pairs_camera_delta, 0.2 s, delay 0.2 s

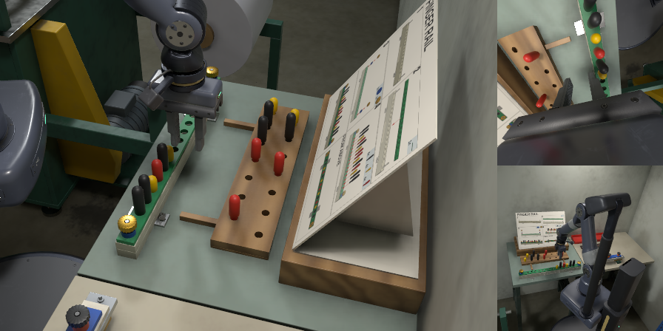R -104 -43 965, -4 74 67, -97 -19 16, 32. Base. Camera 745, 4 -74 -67

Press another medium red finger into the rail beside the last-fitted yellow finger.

position x=+66 y=+54 z=-39 rotation rx=-0.2 ry=+0.0 rz=+0.0 | base forward=+0 left=+0 turn_left=+0.0
